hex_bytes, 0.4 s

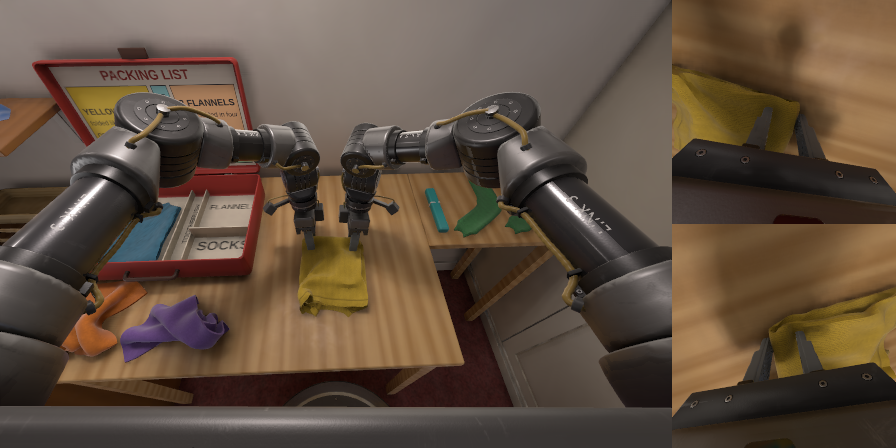R 46 607 414, -7 98 -21, 4 -21 -98, 33. L -69 607 418, 8 98 -20, -3 21 98, 33. Base. Head 0 52. Camera 626, 0 79 62, 100 0 0

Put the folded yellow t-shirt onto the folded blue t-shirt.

7FB82C8027F67FF7FDBFA7FA7D4804800800800BD3800800800800800
